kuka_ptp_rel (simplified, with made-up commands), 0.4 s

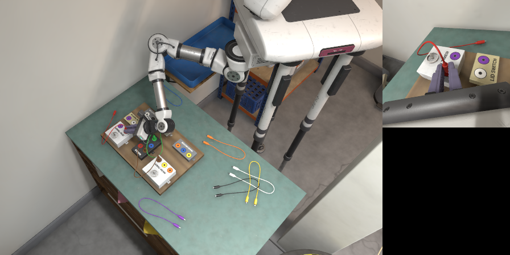R joints 34 97 -120 123 -153 96 129, 766 48 83, 79 -39 -48, -45 -89 -1, 11. Torso joints 683. Base. Camera 678 909 1385, -14 -52 -84, -97 23 2

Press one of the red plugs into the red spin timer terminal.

PTP_REL {A1 -0.35, A2 -0.42, A3 -0.43, A4 -0.38, A5 -0.72, A6 0.48, A7 0.31}
GRIP(0.0)
